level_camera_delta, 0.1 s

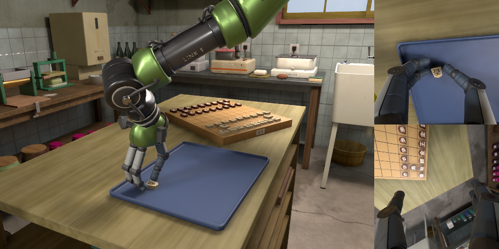R 146 99 1284, -21 96 16, -69 -26 67, 126, tips 0 -75 146, 12 74 147, -12 74 147. L -92 327 612, -9 100 4, 62 3 78, 27, tips 0 23 146, 12 -22 147, -12 -21 147. Base. Camera 349, 0 31 95, 100 1 0

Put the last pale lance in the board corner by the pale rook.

R500500500 L500501500500500500501t500500500i500500500m500499500 B500500500
